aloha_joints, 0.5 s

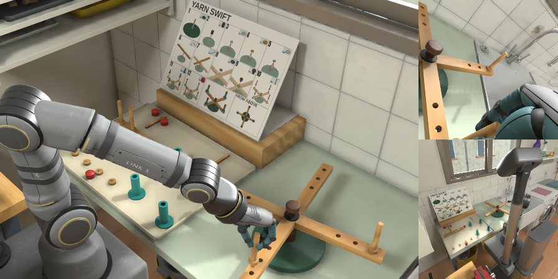R joints 12 -13 -41 129 2 24 -16, 303 -290 193, 2 0 -100, 76 -65 2, 4, tips 12 29 104, 17 48 106, 3 44 105. Torso joints 579. Base. Camera -265 -717 991, 57 55 -61, 70 -72 0
[0.214, -0.233, -0.714, 2.260, 0.038, 0.416, -0.278, 0.05, 0.012, 0.029, 0.104, 0.017, 0.048, 0.106, 0.003, 0.044, 0.105, 0.579, 0.000, 0.000, 0.000]

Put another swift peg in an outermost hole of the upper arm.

[0.209, -0.229, -0.733, 2.267, 0.048, 0.406, -0.303, 0.00, 0.014, 0.036, 0.103, 0.017, 0.039, 0.103, 0.004, 0.044, 0.105, 0.579, 0.000, 0.000, 0.000]
